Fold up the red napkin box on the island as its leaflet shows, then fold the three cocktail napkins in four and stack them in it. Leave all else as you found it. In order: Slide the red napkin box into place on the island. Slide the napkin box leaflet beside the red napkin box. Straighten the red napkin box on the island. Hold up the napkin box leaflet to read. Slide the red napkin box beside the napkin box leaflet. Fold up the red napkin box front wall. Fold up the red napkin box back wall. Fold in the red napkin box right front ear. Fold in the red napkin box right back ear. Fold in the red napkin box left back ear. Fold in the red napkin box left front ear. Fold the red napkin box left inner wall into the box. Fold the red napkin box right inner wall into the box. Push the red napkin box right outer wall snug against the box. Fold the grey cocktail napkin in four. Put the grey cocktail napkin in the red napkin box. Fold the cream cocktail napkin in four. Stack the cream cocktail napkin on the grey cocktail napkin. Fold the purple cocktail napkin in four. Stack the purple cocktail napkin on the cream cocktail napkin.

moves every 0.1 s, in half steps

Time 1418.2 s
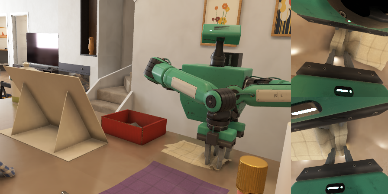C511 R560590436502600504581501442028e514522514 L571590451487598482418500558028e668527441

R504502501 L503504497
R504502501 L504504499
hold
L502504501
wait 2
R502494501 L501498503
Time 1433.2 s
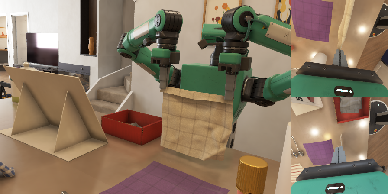C511 R517533458500600500557500582002e482497542 L562533424501600500558499581002e649503445

hold
hold
hold
hold
hold
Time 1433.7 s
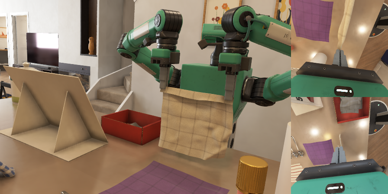C511 R517533458500600500557500582002e482497542 L563533424501600500558499581002e649503445

hold
hold
hold
hold
hold
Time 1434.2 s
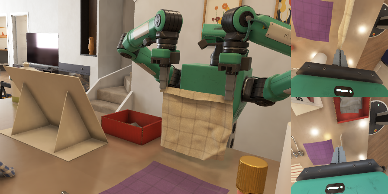C511 R517533458500600500557500582002e482497542 L563533424501600500558499581002e649503445

hold
hold
hold
hold
hold
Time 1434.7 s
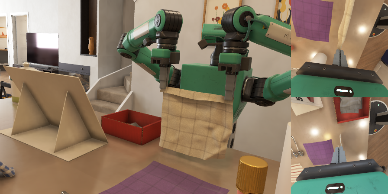C511 R517533458500600500557500582002e482497542 L563533424501600500558499581002e649503445

hold
hold
hold
hold
hold
hold
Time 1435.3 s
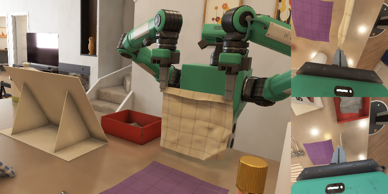C511 R517533458500600500557500582002e482497542 L563533424501600500558499581002e649503445

R494496500 L498498499499498502500
R491496497 L497496497
R489498494 L496496494
R490498492 L493498491
R490498492 L491498490
